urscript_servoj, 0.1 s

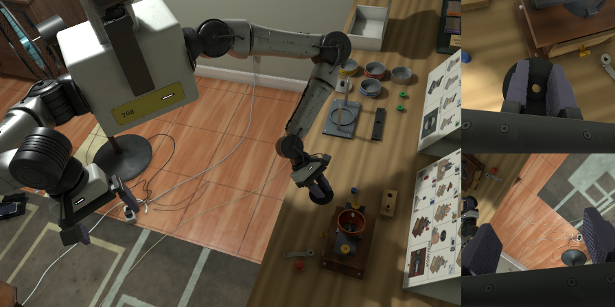R joints 110 40 -78 97 -75 97 60, 521 -168 587, 18 19 -96, 4 -98 -18, 94. L joints 36 69 -83 122 -7 -67 -76, 420 375 112, 73 24 -64, 32 -95 0, 23. Torso joints 432. Camera 980 -41 1202, -60 17 -78, 42 90 -14
servoj([1.9236, 0.6963, -1.3629, 1.6893, -1.3042, 1.7007, 1.0486]) # right
rq_move(0) # right
servoj([0.6253, 1.2083, -1.4530, 2.1323, -0.1303, -1.1653, -1.3215]) # left
rq_move(192) # left
set_torso([0.432])

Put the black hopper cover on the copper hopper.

servoj([0.7084, 1.2655, -1.4397, 2.1522, -0.0462, -1.0018, -1.4795]) # left
rq_move(255) # left
